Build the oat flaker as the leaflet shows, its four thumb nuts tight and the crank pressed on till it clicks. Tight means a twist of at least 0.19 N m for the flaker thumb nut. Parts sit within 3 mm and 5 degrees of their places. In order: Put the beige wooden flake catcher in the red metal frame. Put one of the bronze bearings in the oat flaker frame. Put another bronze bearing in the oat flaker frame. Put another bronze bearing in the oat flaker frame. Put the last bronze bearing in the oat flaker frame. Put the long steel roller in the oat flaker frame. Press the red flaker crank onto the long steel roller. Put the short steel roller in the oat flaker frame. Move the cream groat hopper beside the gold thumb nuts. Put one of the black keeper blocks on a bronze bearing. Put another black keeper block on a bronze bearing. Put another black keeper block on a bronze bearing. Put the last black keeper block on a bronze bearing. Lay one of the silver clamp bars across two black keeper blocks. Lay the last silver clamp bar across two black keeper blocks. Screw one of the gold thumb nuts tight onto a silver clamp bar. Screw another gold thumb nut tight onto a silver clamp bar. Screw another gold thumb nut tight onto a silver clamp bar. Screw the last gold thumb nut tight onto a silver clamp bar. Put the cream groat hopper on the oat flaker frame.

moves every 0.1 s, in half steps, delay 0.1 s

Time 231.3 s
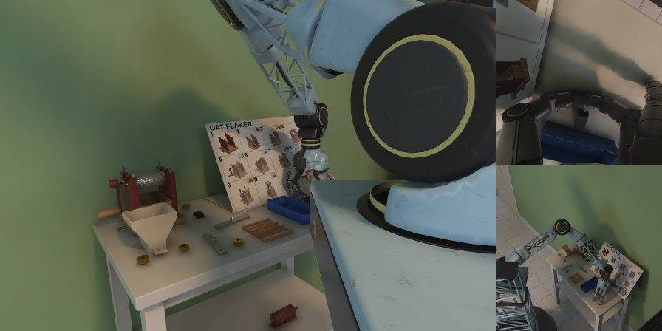C512 R548583504500600500582499443016t500478657i530616664m500517659r470616664e498446425

R498486501t500511495i500492505m500483491r500494505
R495468499t500513494i500492505m500479488
R474448492i500492505r500497502
R447436485t500513494i500492505m500478488r500499501
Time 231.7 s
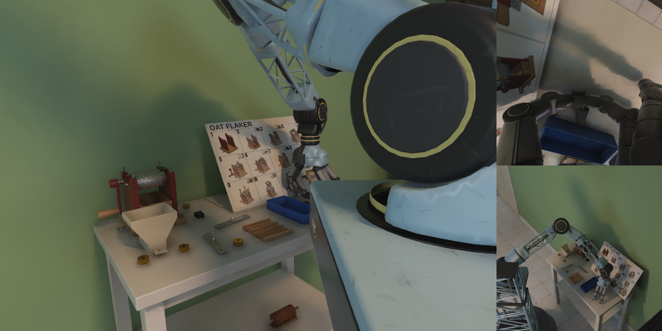C512 R544575503500600500582501443014t500479657i530606671m500517659r470608670e497441422

R418434480i500492505
R400436474500498500500i500493503
R394438471502488499500
R391440470504478500500i500497501
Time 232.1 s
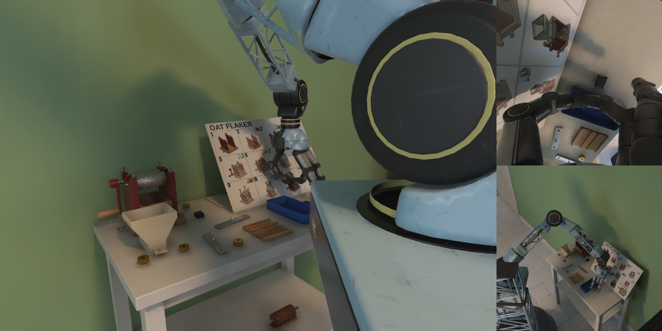C512 R523561497500600502585501448014t500479657i530598675m500516660r470608670e486430408

R388442469507468503500i500496502r500499500e465448427
R388444469508460505500
R390446468509454506500r500498501
R390446468510450508500r500495503
